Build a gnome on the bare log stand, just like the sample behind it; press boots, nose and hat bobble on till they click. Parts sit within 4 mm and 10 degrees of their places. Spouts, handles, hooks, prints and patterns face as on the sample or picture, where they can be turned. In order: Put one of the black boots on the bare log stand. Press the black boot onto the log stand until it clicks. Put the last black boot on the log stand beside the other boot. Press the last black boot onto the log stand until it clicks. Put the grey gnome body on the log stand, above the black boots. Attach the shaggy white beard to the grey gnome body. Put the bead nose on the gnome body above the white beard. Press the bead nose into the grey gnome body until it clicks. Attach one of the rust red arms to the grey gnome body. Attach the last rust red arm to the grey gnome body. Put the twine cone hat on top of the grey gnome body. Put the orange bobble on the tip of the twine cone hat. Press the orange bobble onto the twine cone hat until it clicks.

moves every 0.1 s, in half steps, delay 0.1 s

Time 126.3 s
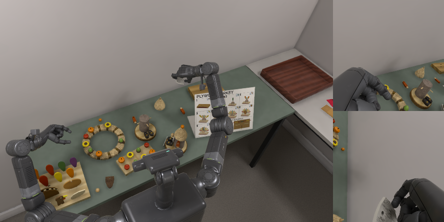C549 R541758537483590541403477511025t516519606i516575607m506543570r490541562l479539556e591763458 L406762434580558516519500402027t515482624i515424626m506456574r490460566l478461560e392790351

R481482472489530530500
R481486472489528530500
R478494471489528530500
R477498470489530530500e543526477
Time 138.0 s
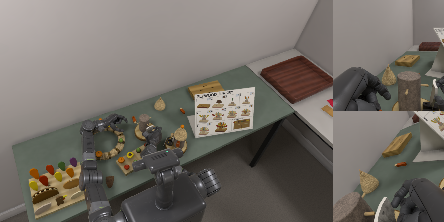C549 R499824495455545577586499551025t516519606i516575607m506543570r490541562l479539556e564836416 L462814493572569506466542416027t515482624i515424626m506456574r490460566l478461560e434795396

R494496508488496495500
R492496509489496496500
R492496509
R494496508496500498500
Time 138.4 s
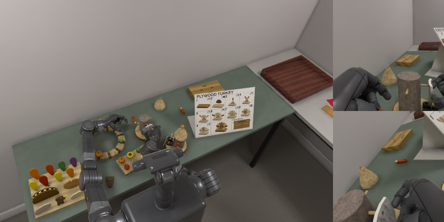C549 R498824497454553572585501553025t516519606i516575607m506543570r490541562l479539556e561834420 L462814493572569506466542416027t515482624i515424626m506456574r490460566l478461560e434795396

R497498505
R497498503
hold
hold
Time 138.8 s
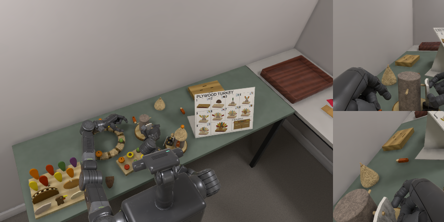C549 R497824499455554571585501553025t516519606i516575607m506543570r490541562l479539556e560834420 L462814493572569506466542416027t515482624i515424626m506456574r490460566l478461560e434795396

hold
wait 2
R499496496
hold
hold
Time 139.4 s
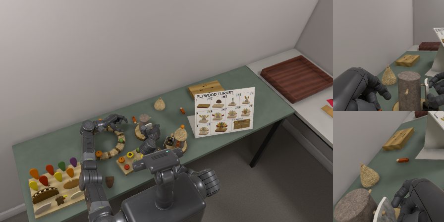C549 R497824498455554571585501553025t516519606i516575607m506543570r490541562l479539556e560834420 L462814493572569506466542416027t515482624i515424626m506456574r490460566l478461560e434795396

hold
R498498501
R497498503
R495498507502500499500
R494498508t500501500
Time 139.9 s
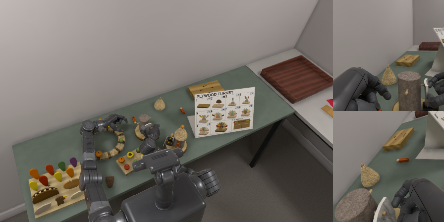C549 R497824499455554571585501553025t516519606i516575607m506543570r490541562l479539556e560834421 L462814493572569506466542416027t515482624i515424626m506456574r490460566l478461560e434795396

R494496508
R494496505
hold
R500498500t500499500i500501500
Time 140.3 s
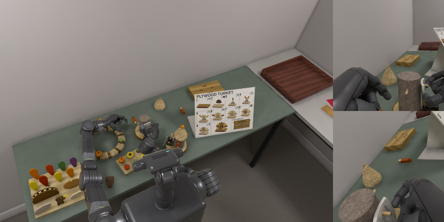C549 R496824501455554571585500553025t516519607i516575607m506543570r490541562l479539556e558833421 L462814493572569506466542416027t515482624i515424626m506456574r490460566l478461560e434795396

Ri500502500
Rt500498500i500503500
Rt499497501i499503501
Rt499494506i499505507m500500501
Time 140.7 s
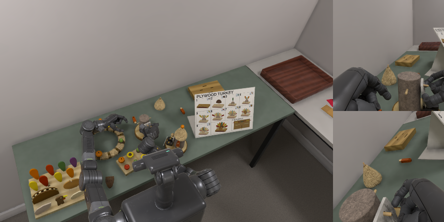C549 R495824501455554571585500553027t516518607i516577607m506543570r490541562l479539556e558833422 L462814493572569506466542416027t515482624i515424626m506456574r490460566l478461560e434795396

Rt499493509i499504508m500500502r500500502l500500502
Ri500504507m500500503
Rt500497503i500502503m500500503r500500502
Rr500500502l500500502
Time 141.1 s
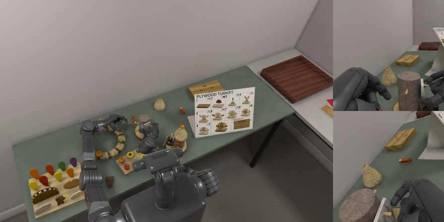C549 R496824501455554571585500553039t515510616i515584617m506543573r490540564l479539558e558833422 L462814493572569506466542416027t515482624i515424626m506456574r490460566l478461560e434795396

hold
hold
R503498495
R505498490
R511498482
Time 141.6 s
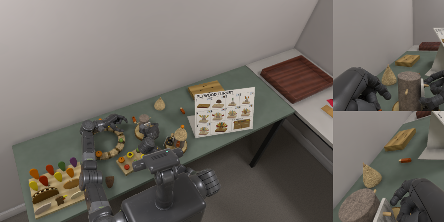C549 R496824500455554571585500553039t515509615i515584617m506543574r490540566l478539560e558833421 L462814493572569506466542416027t515482624i515424626m506456574r490460566l478461560e434795396

R518496474
R524498466e527508488
R524498464
R521498469
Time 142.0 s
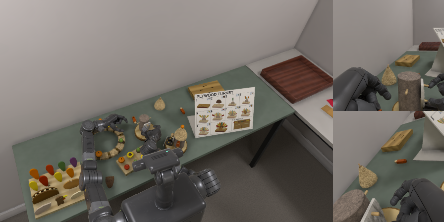C549 R500824495455554571585500553039t515509615i515584617m506543574r490540566l478539560e563835419 L462814493572569506466542416027t515482624i515424626m506456574r490460566l478461560e434796396

R515498477
hold
R502498493
R500498497
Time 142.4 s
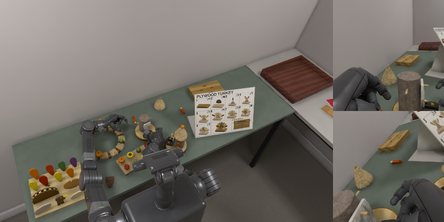C549 R502824492455554571585500553039t515509615i515584617m506543574r490540566l478539560e565836417 L462814493572569506466542416027t515482624i515424626m506456574r490460566l478461560e434795396

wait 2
Rt500499501i500501501
Rt500495504i499506505
Rt500488508i499514508
Rt499483507i500516506
Rt499485503i501512502
Rt501492500i501506499
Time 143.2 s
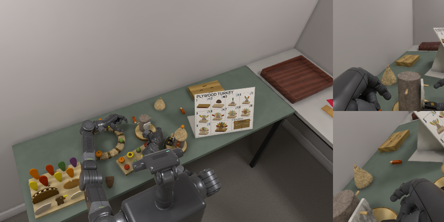C549 R502824492455554571585500553060t515497624i514600625m506543574r490540566l478539560e565836417 L462814493572569506466542416027t515482624i515424626m506456574r490460566l478461560e434795396

Rt501496499
hold
Rt499499500
R500492497502498499500t499506501i500494501 L499492496
R500482497502496499500t499511501i500489501 L497486497500498500500
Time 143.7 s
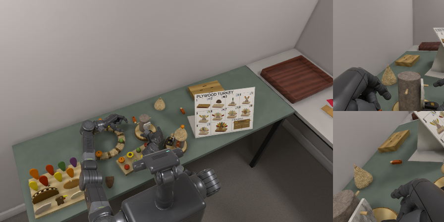C549 R502824492455554571585500553070t515488623i515604624m506543574r490540566l478539560e565836417 L462814493572569506466542416027t515482624i515424626m506456574r490460566l478461560e434795396

R498468494502490499500t500513501i500488500 L490472495
R495454488500484497500t500513500i500493499 L482460494503496500500
R488444476499476496500t500512500i500492499e509488523 L467448492503494500500
R476440463499468493500t500513500i500488500e509486526 L451442486503494500500
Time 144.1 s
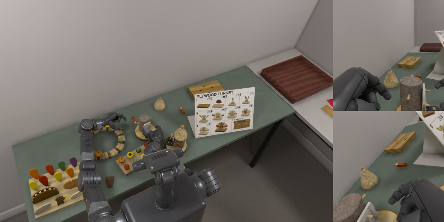C549 R500816490449555567579499561045t515506624i515588625m506543574r490540566l478539560e566835419 L459808493571569509469543415027t515482624i515424626m506456574r490460566l478461560e431796394

R467446449499460493500t500513500i500488500e508488522 L441438480503494500500
R461456442501458492500t500511500i500488500e506492516 L434440475503494500500
R457464434501458492500t500508500i500495500e502494512 L433444470501494502500
R453472430501458492500t500501500i500496500e498494510 L432444466501494502500
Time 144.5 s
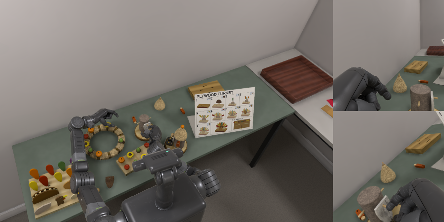C549 R494808481438557553563495578025t515519624i515575625m506543574r490540566l478539560e567833422 L448798490571569512472544415027t515482624i515424626m506456574r490460566l478461560e425794392

R451480426499458493500t500502500i500498500e495496507 L429446460
R449484425499458493500t501504499i501492499l501500499e492496506 L429450453502496499500
R448488423499458493500t500501500i500499500l501500500e488496505 L430450449500496500500
R445492420499456493500t500506499i500495499e485498505 L431454443500496500500
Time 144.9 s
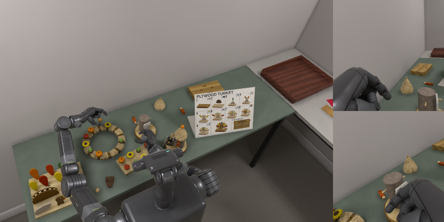C549 R484805466429561535539493592019t515523624i516569625m506543574r490540566l479539559e566832424 L434788482570570515474545414027t515482624i515424626m506456574r490460566l478461560e417791387

R444498419499456493500t500499500i500503500e483498504 L433454439497496500500
R445500420501458492500i500502500e480498504 L436458434
R445502420501458492500e477498504 L441460427496498498500
R444504419499458493500e473498502 L444464422496498498500
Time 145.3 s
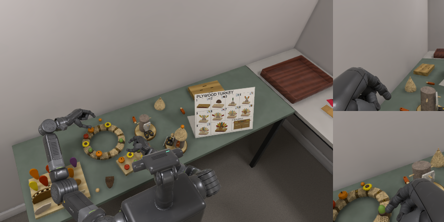C549 R472805451426565514511491599019t515523624i516571625m506543574r490540566l479539560e562832425 L421780471570570516476544413027t515482624i515424626m506456574r490460566l478461560e409790380

R444508419499458493500e473498502 L451470418493498498500
R445510420499458493500e473496502 L456474414492498496500
R447514422499458493500e473496502 L463480410490498495500
R445516423499458493500e476486518 L470488410489498493500
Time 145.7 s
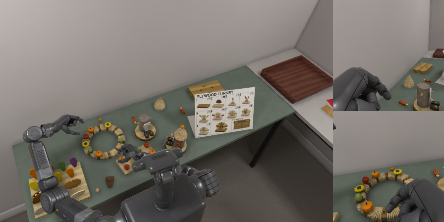C549 R460808433429570490479492598020t515522624i516572625m506543574r490540566l479539560e556831425 L410774453571569514479539410027t515482624i515424626m506456574r490460566l478461560e400792367

R446520425499458493500e478476529 L477496414489500493500
R449524428499458493500e480478525 L483504425489500493500
R452530431499458493500 L491512437488500495500
R451536434499458493500 L497516450490498495500
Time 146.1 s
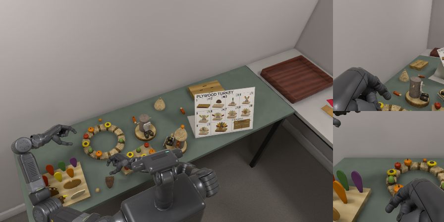C549 R449813418438573472453495588020t515522624i516572625m506543574r490540566l479539560e551827429 L406775438574567510482534408027t515482624i515424626m506456574r490460566l478461560e396795356

R455544438499458493500 L501518465490498495500
R459554443499458493500 L502516480493500495500
R468558456499462493500 L504512492
R478558471500470494500
